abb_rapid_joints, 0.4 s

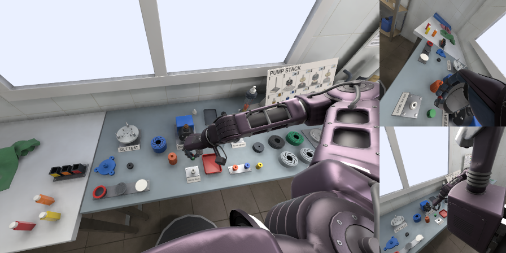R joints 91 64 -120 137 51 -36 28, 351 -111 129, 0 -1 -100, 51 86 0, 5, tips 13 28 104, 19 45 105, 5 47 105, -8 35 50, -18 34 45. Torso joints 764. Base. Head -18 52. Camera 122 -26 619, 59 -19 -79, -31 -95 0
MoveAbsJ [91.3,63.5,-119.6,136.6,51.2,-36.3,28.0], vmax, fine, tool0;
g_MoveTo 5.2;
Set_thumb [12.7,28.3,104.3];
Set_index [19.4,44.7,104.9];
Set_middle [4.9,47.5,104.9];
Set_ring [-8.2,35.1,50.1];
Set_little [-17.9,33.8,45.5];
Set_torso [764.5];
Set_base [0.0,0.0,0.0];
Set_head [-17.9,52.0];

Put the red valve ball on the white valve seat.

MoveAbsJ [76.5,61.9,-117.9,134.0,33.4,-34.9,35.5], vmax, fine, tool0;
g_MoveTo 0.0;
Set_thumb [11.7,31.3,103.3];
Set_index [19.1,43.6,104.5];
Set_middle [4.7,44.2,103.6];
Set_ring [-8.3,35.4,50.3];
Set_little [-17.6,33.8,45.4];
Set_head [-17.9,51.9];
